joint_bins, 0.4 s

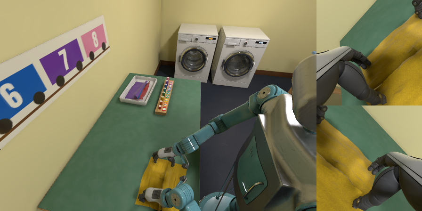R joints 35 15 -52 104 -1 -86 55, 489 -62 15, 3 0 -100, 100 -2 3, 78, tips 15 0 124, 21 94 125, 4 93 126. L joints 29 24 -43 109 5 -79 46, 495 132 15, 3 0 -100, -100 2 -3, 80, tips 15 2 124, 21 -93 125, 4 -93 125. Torso joints 288. Base. Camera 420 374 818, 17 -73 -66, -97 -24 1

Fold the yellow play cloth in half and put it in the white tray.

126 130 125 131 119 131 131 199 128 129 128 128 127 128 128 127 128 124 130 128 133 121 133 131 202 128 127 128 128 129 128 128 129 128 128 128 128 128
